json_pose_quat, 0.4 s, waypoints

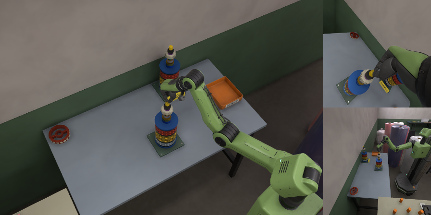R 694 -38 368, 0 0 -100, 97 24 0, 0, tips 15 38 124, 17 52 125, 6 44 74, -10 40 66. Base. Camera 41 610 1590, 43 -40 -81, -66 -75 2
{"arm": {"position": [0.694, -0.038, 0.368], "rotation": [0.000, -0.615, -0.789, 0.001], "gripper": 0.000, "thumb": [0.015, 0.038, 0.124], "index": [0.017, 0.052, 0.125], "middle": [0.006, 0.044, 0.074], "ring": [-0.010, 0.040, 0.066]}, "base": [0.000, 0.000, 0.000]}

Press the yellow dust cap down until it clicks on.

{"arm": {"position": [0.694, -0.038, 0.365], "rotation": [-0.001, -0.615, -0.788, 0.002], "thumb": [0.016, 0.051, 0.121], "index": [0.018, 0.039, 0.122], "middle": [0.006, 0.044, 0.072], "ring": [-0.010, 0.040, 0.064]}}
